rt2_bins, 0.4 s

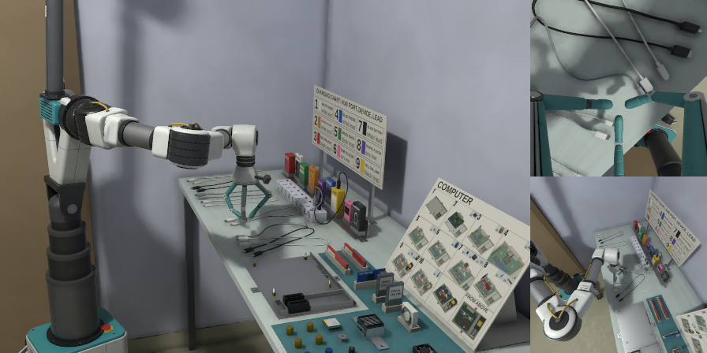R 452 -392 26, 0 0 -100, -98 19 0, 23, tips 0 -18 167, 16 9 168, -16 9 168. Base. Camera -619 -1906 796, 57 76 -31, 80 -60 1

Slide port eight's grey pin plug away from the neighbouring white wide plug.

0 114 125 128 128 128 159 221 128 128 128 128 128 128 128 128 128 128 128 128
